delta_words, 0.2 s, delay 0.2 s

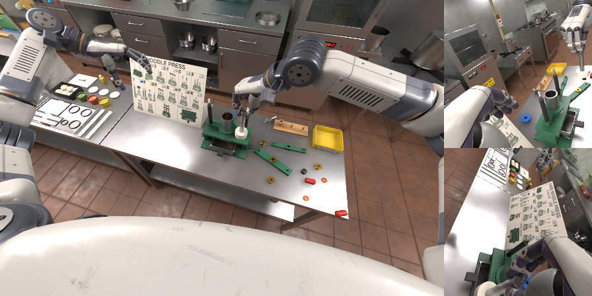R 68 388 372, 0 100 0, -80 0 60, 8, tips 15 34 124, 24 57 125, 6 57 125, -10 42 56, -22 42 51. L -290 358 500, 39 90 -21, -84 26 -47, 90, tips 15 6 124, 20 -99 125, 4 -99 125, -12 -99 121, -28 -99 105. Base. Head 9 58. Camera 1502, 0 85 53, 100 0 0

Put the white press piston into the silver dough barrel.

R left 24 up 12 away 74 cw 6 close 8t501513496i499494498m499493497r500500500l500500500 L right 0 open 1t500500500i500499500m500501500l500501500 B500500500 E500500
